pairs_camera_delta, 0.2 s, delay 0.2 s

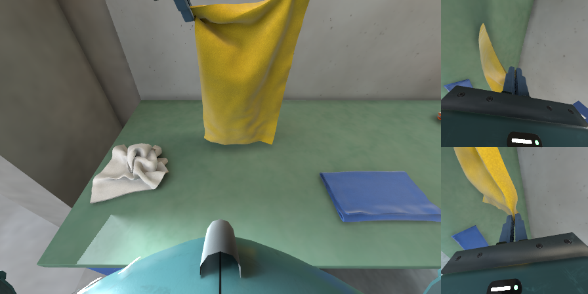R 174 -317 334, 0 22 98, 1 -98 22, 5. L -69 -286 365, 22 19 96, 7 -98 18, 3. Base. Head 0 45. Camera 1285, 0 -71 -71

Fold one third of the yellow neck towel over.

R: position x=+0 y=+39 z=+12 rotation rx=-2.8 ry=+0.0 rz=+0.0 grip=+1 | L: position x=+1 y=+44 z=+17 rotation rx=-3.1 ry=+0.3 rz=+0.3 grip=-3 | head pan=+0.0 tilt=-0.1
